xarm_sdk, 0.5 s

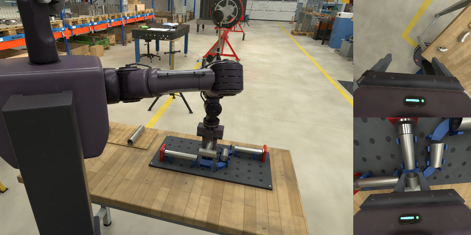R 154 -574 88, -1 0 -100, -57 -82 1, 33. L 441 325 309, 0 0 -100, 0 -100 0, 110. Base. Camera -690 -119 713, 85 -30 -44, -32 -95 3
right.set_servo_cartesian([154.5, -574.0, 87.8, 179.7, 0.2, -34.6])
right.set_gripper_position(257)
left.set_servo_cartesian([440.6, 325.0, 309.5, -179.9, 0.1, 0.0])
left.set_gripper_position(850)
base.move(0.0, 0.0, 0.0)

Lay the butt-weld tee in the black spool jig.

right.set_servo_cartesian([153.7, -571.8, 76.9, 179.7, 0.2, -34.5])
right.set_gripper_position(180)
left.set_servo_cartesian([440.9, 325.4, 309.3, -179.9, 0.1, 0.0])
base.move(0.0, -0.1, 0.0)
